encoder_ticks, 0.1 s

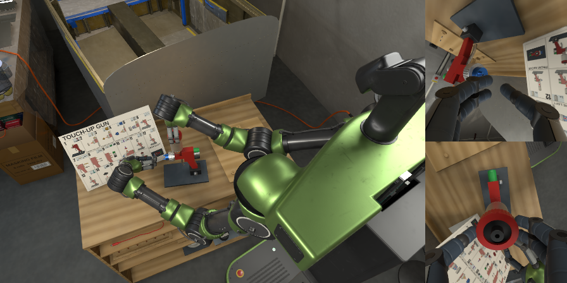R joints -46 57 60 -39 -100 -120, 605 225 1204, 0 0 -100, -90 44 0, 52, tips 0 -34 145, 12 34 147, -12 35 147. L joints 32 21 88 44 -75 -155, 633 345 1075, 27 -80 -54, 86 45 -25, 11, tips 0 15 146, 12 -13 146, -12 -13 147. Torso joints 736. Base. Camera -84 457 2066, 52 -32 -79, -53 -85 -1
1523,2700,2729,1609,911,679,52,0,-34,145,12,34,147,-12,35,147,2411,2286,3047,2548,1199,290,11,0,15,146,12,-13,146,-12,-13,147,736,0,0,2048

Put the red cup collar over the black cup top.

1524,2700,2732,1611,913,670,37,0,-28,144,12,28,146,-12,29,146,2411,2286,3048,2548,1199,290,11,0,15,146,12,-14,146,-12,-13,147,736,0,0,2048
